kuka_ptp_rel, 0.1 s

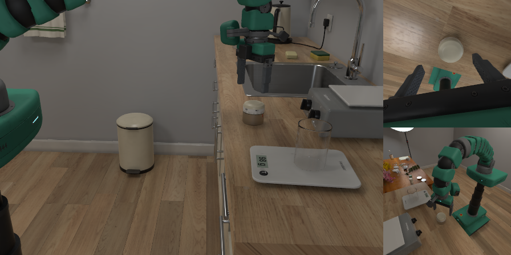R joints -14 22 -3 6 2 30 167, 708 239 114, 0 -1 -100, 55 -83 1, 94. Torso joints 401. Camera 572 -812 417, -3 92 -39, 100 4 1

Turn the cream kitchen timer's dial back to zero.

PTP_REL {A1 -0.01, A2 0.20, A3 0.10, A4 -0.10, A5 -0.12, A6 -0.05, A7 0.35}
